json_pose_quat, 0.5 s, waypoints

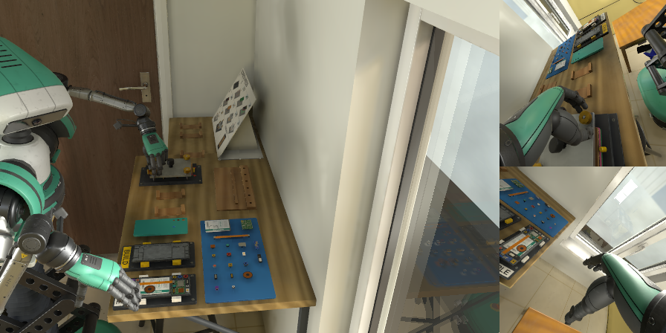R 322 -435 1029, 0 0 -100, 100 0 0, 96, tips 15 -12 123, 21 106 124, 4 106 125, -13 107 122, -28 104 102. L 373 341 906, 1 -1 -100, -43 90 -1, 36, tips 15 -21 125, 24 -72 125, 6 -72 126, -10 -39 65, -22 -40 59. Base. Camera 507 -1190 1761, 13 87 -48, 99 -13 3
{"right": {"position": [0.322, -0.435, 1.029], "rotation": [0.001, 0.707, 0.707, 0.001], "gripper": 0.096, "thumb": [0.015, -0.012, 0.123], "index": [0.021, 0.106, 0.124], "middle": [0.004, 0.106, 0.125], "ring": [-0.013, 0.107, 0.122], "little": [-0.028, 0.104, 0.102]}, "left": {"position": [0.373, 0.341, 0.906], "rotation": [0.001, -0.218, 0.976, -0.007], "gripper": 0.036, "thumb": [0.015, -0.021, 0.125], "index": [0.024, -0.072, 0.125], "middle": [0.006, -0.072, 0.126], "ring": [-0.010, -0.039, 0.065], "little": [-0.022, -0.040, 0.059]}, "base": [0.000, 0.000, 0.000]}

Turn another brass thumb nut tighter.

{"left": {"position": [0.372, 0.347, 0.927], "rotation": [0.002, -0.332, 0.943, -0.006], "gripper": 0.037, "thumb": [0.014, -0.021, 0.125], "index": [0.024, -0.073, 0.125], "ring": [-0.010, -0.040, 0.066], "little": [-0.021, -0.039, 0.060]}}
